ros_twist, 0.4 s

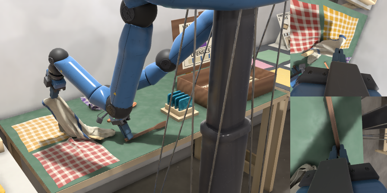R 365 87 825, -43 -21 -88, -90 -1 44, 12. L 549 345 1040, 47 0 -88, 88 -1 47, 2. Base. Camera -818 840 1678, 74 -53 -42, -59 -81 -1

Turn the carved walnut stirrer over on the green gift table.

right_twist: {linear: {x: 0.006, y: 0.000, z: 0.011}, angular: {x: 0.00, y: -0.02, z: 0.00}}
right_gripper: {position: 0.026}
left_twist: {linear: {x: 0.000, y: 0.000, z: 0.000}, angular: {x: 0.00, y: 0.00, z: 0.00}}
left_gripper: {position: 0.003}
cmd_vel: {linear: {x: 0.000, y: 0.000}, angular: {z: 0.000}}
